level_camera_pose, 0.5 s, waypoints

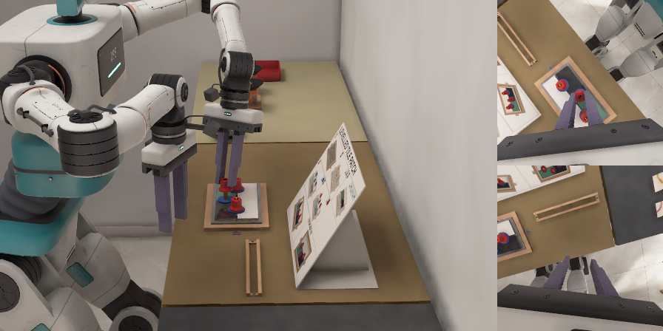R -153 711 1433, 0 100 0, -41 0 -91, 51. L -59 753 1717, -12 97 -22, -87 0 50, 21. Base. Camera 822, 0 39 92, 100 1 0
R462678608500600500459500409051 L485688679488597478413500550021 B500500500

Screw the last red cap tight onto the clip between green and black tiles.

R462678608500600500458500409051 L485692679488597478413500550011 B499500500
